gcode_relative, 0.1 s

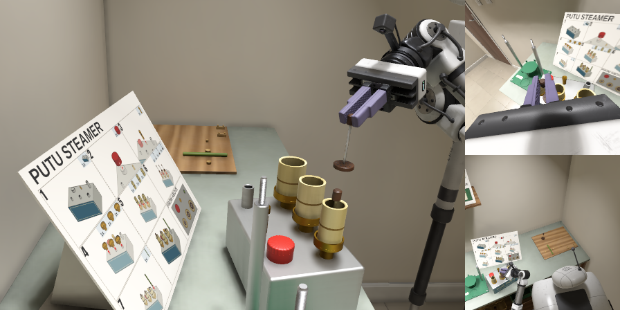R 496 393 303, 55 71 -44, 79 -61 0, 11. Camera 585 1030 473, 13 -92 -37, -99 -16 6

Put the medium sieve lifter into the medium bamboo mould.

G91 G1 X0.0 Y0.1 Z0.0 A0.0 B0.0 C0.0 S0.0
